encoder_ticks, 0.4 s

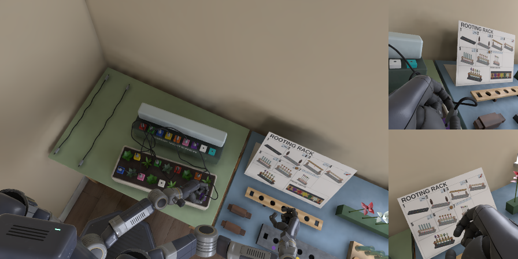R joints 49 61 37 58 24 -98 -9, 479 -620 300, 48 57 -67, 77 -64 0, 12, tips 18 28 106, 18 66 108, 6 43 74, -10 41 66, -21 39 60. L joints -90 53 78 62 -9 -25 14, 438 -346 147, -1 -80 -60, -100 6 -7, 2, tips 19 -35 106, 18 -57 108, 7 -45 62, -10 -43 56, -22 -42 51. Torso joints 627. Base. Camera 200 -272 1477, 36 7 -93, 40 -91 8
2604,2747,2470,2713,2325,935,1940,12,18,28,106,18,66,108,6,43,74,-10,41,66,-21,39,60,1021,2650,2935,2750,1946,1761,2204,2,19,-35,106,18,-57,108,7,-45,62,-10,-43,56,-22,-42,51,627,0,0,2048

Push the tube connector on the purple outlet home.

2604,2747,2470,2712,2325,936,1940,12,18,28,106,17,66,108,6,43,74,-10,41,65,-21,39,59,1027,2639,2929,2737,1961,1773,2200,0,18,-45,101,20,-47,101,7,-45,62,-11,-43,55,-21,-42,51,627,0,0,2048
